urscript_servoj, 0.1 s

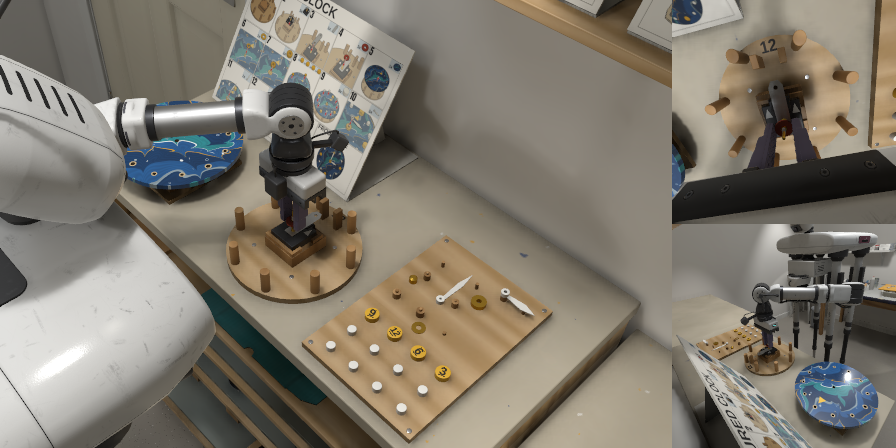R joints -84 99 79 122 77 95 140, 610 152 71, 0 1 -100, 2 -100 -1, 23. Torso joints 585. Base. Camera 17 -582 1020, 48 51 -72, 74 -67 2
servoj([-1.4678, 1.7334, 1.3784, 2.1244, 1.3352, 1.6546, 2.4449])
rq_move(202)
set_torso([0.585])
set_base([0.000, 0.000, 0.0000])

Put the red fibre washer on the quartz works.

servoj([-1.4698, 1.7239, 1.3894, 2.1277, 1.3454, 1.6469, 2.4458])
rq_move(227)
